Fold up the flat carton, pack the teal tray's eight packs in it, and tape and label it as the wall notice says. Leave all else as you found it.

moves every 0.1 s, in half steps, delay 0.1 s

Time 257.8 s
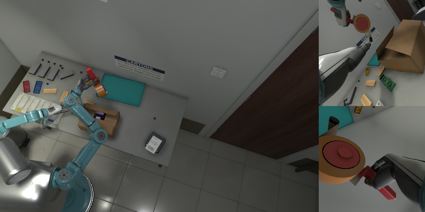C566 R413838445583490554452537580015t517532624i520564625m504562625e427862356 L365901410532591525429541443029t556396574i527357597m504346602e266887367

R393502490484466489500t497525489i501479491m501491496 L597524483504480498500
R393510490485466487500 L599522482503478500500
R393518487485468484500 L594520483503478500500e605504479
R394526483484468481500t495525489i498479492 L557510488502486501500e564492489
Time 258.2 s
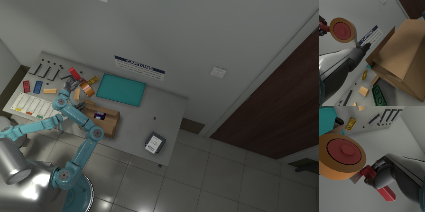C566 R389840444566491574439550561015t518532623i522564625m504562625e421861358 L386906407530590532439544434029t556396574i527357597m504346602e289891363

R397532482484468481500 L518502497e523494498
R399540479484470481500 Le502500501
R403546475483472480500
R412550464481474479500
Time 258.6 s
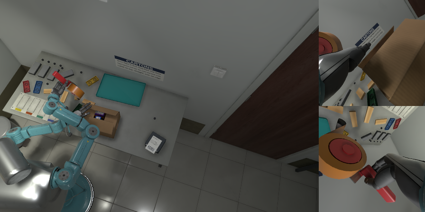C566 R369846441549492587435562543015t518533623i520565625m504562625e416862360 L391907406528590533442544431029t556396574i527357597m504346602e292891363

R418552451480476480500t494524490i500478491
R434556436477478483500
R453552428476482488500
R476532451484488491500
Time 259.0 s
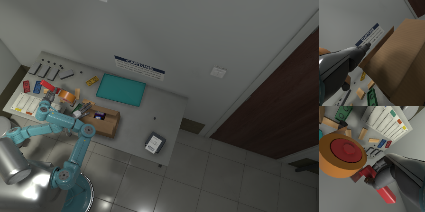C566 R351858431532499595438575522015t518533623i519565625m504562625e410864361 L391907406528590533442544431029t556396574i527357597m504346602e292891363

R493510481493496496500t492524490i502477491
hold
hold
hold
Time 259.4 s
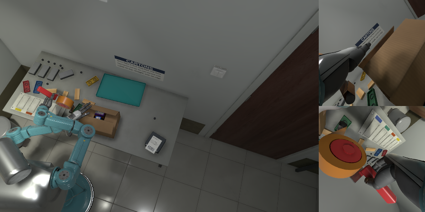C566 R347862425527505596439578513015t518533623i520565625m504562625e410866361 L391907406528590533442544431029t556396574i527357597m504346602e292891363

hold
R493514502498500490500 L495522490e489498504
R483532504494502482500t491524490i499478492 L491546479e480508499
R474552506492502475500 L490558475e484520489
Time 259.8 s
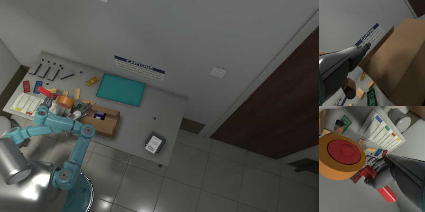C566 R347864425527505596441580513015t517533623i521564625m504562625e409866361 L391909405528590533442544431029t556396574i527357597m504346602e291890363

R468566507491502471500 L494560476e488528480
R469578508489502467500 L496560480e493528478
R472580508489500467500 L496558486t501501501e496524480
R480574504491500471500 L496554489i499503504e496520483
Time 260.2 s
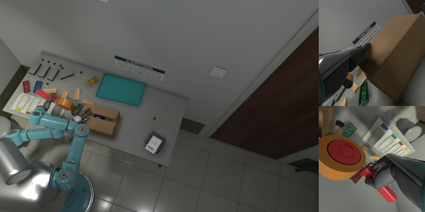C566 R341877426530505595458590508015t516532623i520564626m504562625e400867362 L389920401529589534442545432030t556396574i527354594m504346602e288895360

R490566502492500475500 L497548492i500504505e499516486
R500556500494500479500 L500544500t499500500m500501501e502510489
R507544498495500485500 L501540508i500505506e507506492
R511532496496500489500 L501530508i500506507m500503503e505502497
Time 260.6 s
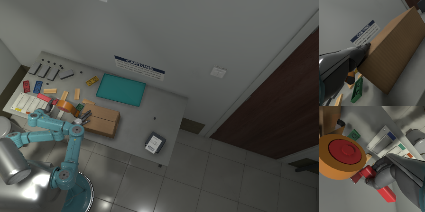C566 R338892427531504595475597504015t516533623i520564626m504562625e393870361 L389928399530589534443545432031t556395573i527354594m504345600e288899357

R511522499497500492500t490524490 Lt500501502m500503503
R507512501495498485500 L498524506498498506500t499501502m500503503
R504504501491498477500 Li499504505m500503503
R502498501489498470500 L498522506t500501502m500503504
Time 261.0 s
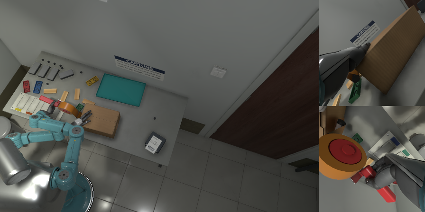C566 R340897426530504595485599501015t516533623i520564626m504562625e392871361 L389929400532588534443547432029t555395573i527357597m505346601e287899357

R502498501489498470500 Lt499501502
R504500501489498470500 Lt499501502i499503503
R506500502491500471500 Lt499501502i499504504
R506500502493500481500 Lt500501502m499502503
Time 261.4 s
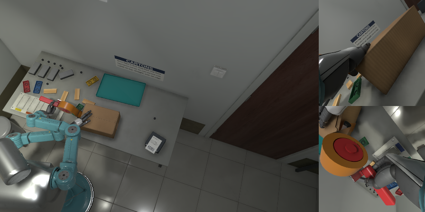C566 R340897426530505595505600494015t518533623i519565626m504561625e387868362 L389929400532588534443547432029t554396574i527357598m505347602e287899357

Lt501501502i499503503
Lm499502502
Lt500501502m500504504
hold
